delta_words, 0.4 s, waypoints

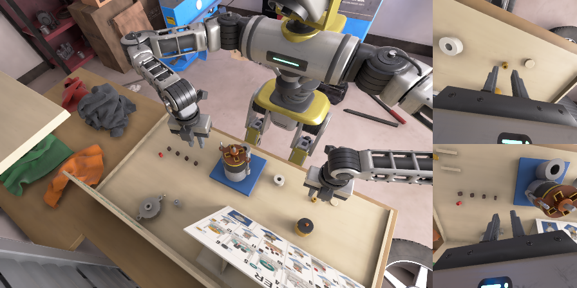R -124 564 376, 0 100 0, 97 0 -22, 24. L 240 681 235, 0 100 0, 90 0 -43, 28. Base. Camera 1586, -9 83 54, 99 11 0

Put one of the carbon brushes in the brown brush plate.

R left 32 down 114 away 15 cw 21 L right 0
